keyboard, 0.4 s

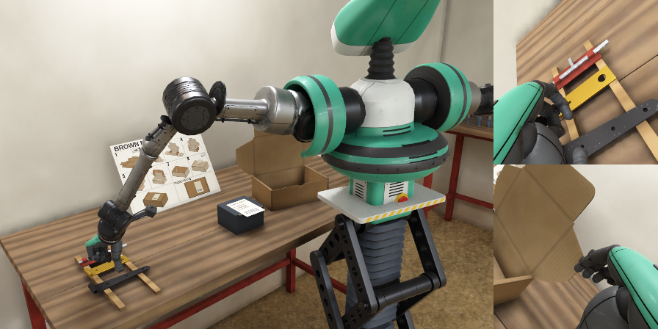R 361 513 1657, -38 90 19, -81 -43 39, 86, tips 15 -4 124, 21 98 125, 4 97 125, -13 98 122, -28 99 105. L -376 650 1004, 0 100 -1, 65 -1 -76, 22, tips 16 -21 106, 17 -73 107, 6 -43 73, -10 -40 65, -21 -39 59. Base. Camera 1559, -1 34 94, 100 3 0

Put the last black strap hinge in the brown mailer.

R> x1 L> d2 f47 s1 z2 thumb 0 2 0 index -1 -2 1 ring 0 -1 1 little 0 -1 1
